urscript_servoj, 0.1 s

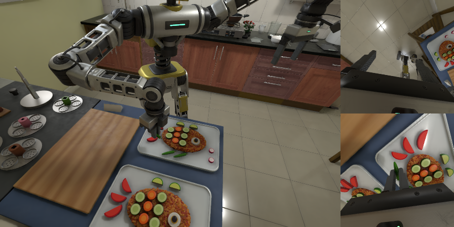R joints 66 53 -78 108 -106 88 27, 411 -225 884, -1 0 -100, -47 88 0, 10. L joints -32 132 35 95 124 -83 27, 439 321 1122, 0 0 -100, 0 -100 0, 110. Torso joints 434. Base. Camera 776 -356 1357, -65 34 -68, 42 90 5
servoj([1.1528, 0.9220, -1.3676, 1.8934, -1.8439, 1.5287, 0.4649]) # right
rq_move(231) # right
servoj([-0.5612, 2.3077, 0.6084, 1.6528, 2.1703, -1.4457, 0.4637]) # left
rq_move(0) # left
set_torso([0.434])
set_base([0.000, 0.000, 0.0000])

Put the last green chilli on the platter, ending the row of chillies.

servoj([1.2002, 0.7546, -1.3839, 1.7123, -1.8407, 1.5347, 0.1736]) # right
rq_move(234) # right
set_base([0.000, 0.000, 0.0002])
